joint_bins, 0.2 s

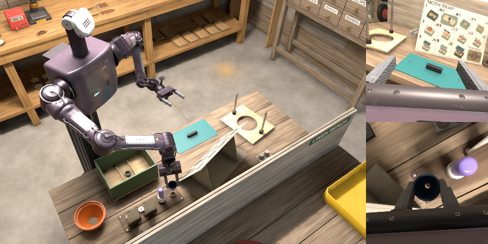R joints 68 6 -95 55 -71 -37 8, 579 -72 830, 30 -26 -92, -75 -66 -5, 42. L joints -50 58 -29 84 68 34 -102, 278 436 864, 98 -18 -7, -17 -97 15, 110. Torso joints 800. Base. Camera 1095 -784 2231, -36 58 -73, 85 53 -1

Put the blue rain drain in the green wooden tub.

138 162 141 183 127 133 130 75 128 128 128 128 128 128 128 255 128 128 128 128
